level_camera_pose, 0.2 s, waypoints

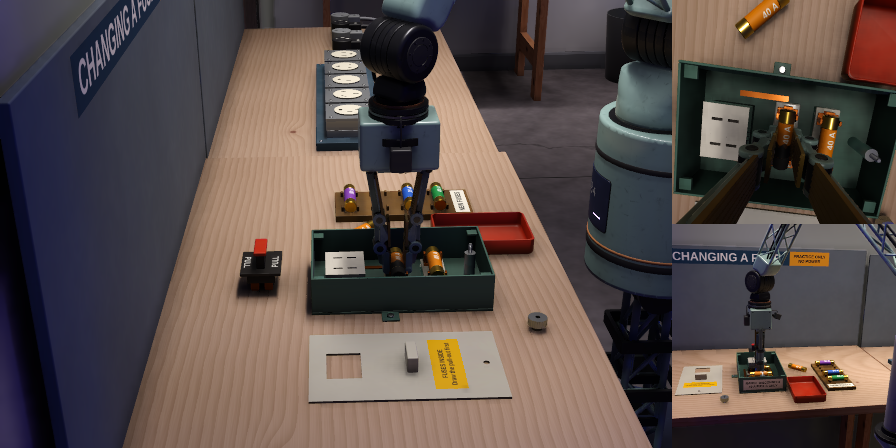R 86 703 1354, 0 100 0, 100 0 2, 20. Camera 756, -1 43 90, 100 2 0
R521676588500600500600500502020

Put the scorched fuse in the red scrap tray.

R522666589500600500600500502001
